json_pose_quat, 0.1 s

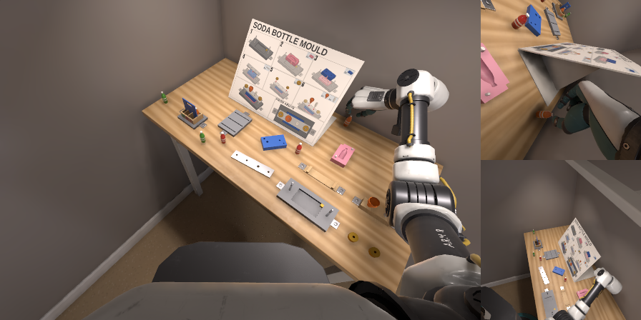R 621 -407 83, 43 -15 -89, 42 90 5, 9, tips 15 30 125, 15 63 126, 7 44 74, -10 40 66, -21 39 60. Base. Camera 65 -5 615, 55 1 -84, 1 -100 0
{"arm": {"position": [0.621, -0.407, 0.083], "rotation": [0.233, 0.217, 0.948, -0.026], "gripper": 0.009, "thumb": [0.015, 0.030, 0.125], "index": [0.015, 0.063, 0.126], "middle": [0.007, 0.044, 0.074], "ring": [-0.010, 0.040, 0.066], "little": [-0.021, 0.039, 0.060]}, "base": [0.000, 0.000, 0.000]}

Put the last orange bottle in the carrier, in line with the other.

{"arm": {"position": [0.623, -0.408, 0.078], "index": [0.015, 0.064, 0.126], "middle": [0.006, 0.044, 0.074], "little": [-0.021, 0.039, 0.059]}}
